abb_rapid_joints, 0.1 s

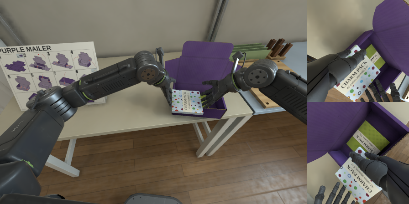R joints 60 57 -58 111 89 -64 134, 516 -124 1008, 14 95 -28, 26 -30 -92, 41, tips 58 74 73, 28 121 80, 5 132 81, -19 125 78, -41 104 69. L joints 67 26 -67 105 68 -67 160, 515 -78 1009, 13 -95 -27, -26 -29 92, 41, tips 58 -73 73, 29 -122 79, 5 -132 81, -19 -125 78, -41 -104 68. Torso joints 714. Base. Head 5 50. Camera 130 7 1379, 63 6 -77, 10 -100 0
T_ROB_R: MoveAbsJ [59.8,57.2,-57.6,111.3,89.2,-63.7,134.5], vmax, fine, tool0;
T_ROB_R: g_MoveTo 40.7;
T_ROB_R: Set_thumb [57.7,73.6,73.0];
T_ROB_R: Set_index [28.4,121.3,80.2];
T_ROB_R: Set_middle [5.0,132.3,81.3];
T_ROB_R: Set_ring [-19.0,124.6,77.9];
T_ROB_R: Set_little [-41.2,103.7,69.1];
T_ROB_L: MoveAbsJ [66.5,25.9,-66.8,104.7,68.0,-66.9,159.6], vmax, fine, tool0;
T_ROB_L: g_MoveTo 41.2;
T_ROB_L: Set_thumb [58.0,-73.4,72.7];
T_ROB_L: Set_index [28.8,-122.1,79.2];
T_ROB_L: Set_middle [5.0,-132.4,81.2];
T_ROB_L: Set_ring [-19.2,-124.7,77.8];
T_ROB_L: Set_little [-41.5,-104.3,68.5];
Set_torso [713.8];
Set_base [0.0,0.0,0.0];
Set_head [5.5,50.4];

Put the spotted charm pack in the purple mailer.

T_ROB_R: MoveAbsJ [58.9,60.0,-54.7,102.0,97.0,-65.4,121.9], vmax, fine, tool0;
T_ROB_R: g_MoveTo 39.0;
T_ROB_R: Set_index [28.5,122.3,78.1];
T_ROB_R: Set_middle [4.2,128.3,86.8];
T_ROB_R: Set_ring [-18.7,121.1,82.4];
T_ROB_L: MoveAbsJ [68.6,14.2,-67.8,91.4,66.2,-65.3,157.9], vmax, fine, tool0;
T_ROB_L: g_MoveTo 39.2;
T_ROB_L: Set_thumb [58.0,-73.5,72.6];
T_ROB_L: Set_index [28.9,-122.7,77.7];
T_ROB_L: Set_middle [4.9,-128.8,85.9];
T_ROB_L: Set_ring [-19.2,-121.3,82.1];
T_ROB_L: Set_little [-41.6,-104.5,68.5];
